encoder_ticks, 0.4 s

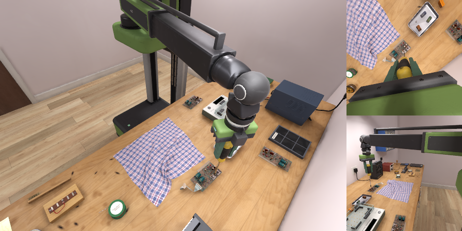R joints -72 360 0 -90 17, 315 839 178, 0 0 -100, -83 56 0, 33. Torso joints 694. Camera 654 931 646, -51 -49 -70, -71 70 3
1223,360,2048,1022,2236,33,694

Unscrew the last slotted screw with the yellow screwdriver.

1223,360,2047,1022,2238,23,682
